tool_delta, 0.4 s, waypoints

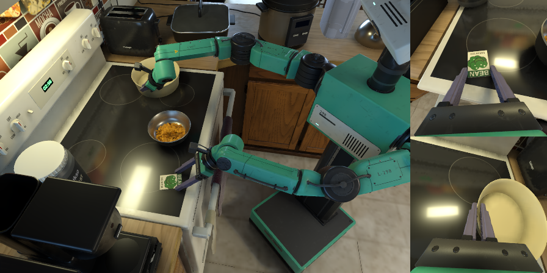R -289 732 860, -56 69 45, 38 -27 89, 7. L -116 776 439, -74 67 -6, -8 0 100, 54. Camera 1705, -3 78 62, 100 4 0

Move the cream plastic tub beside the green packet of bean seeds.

R539505439502501498493 L510473437500501502496
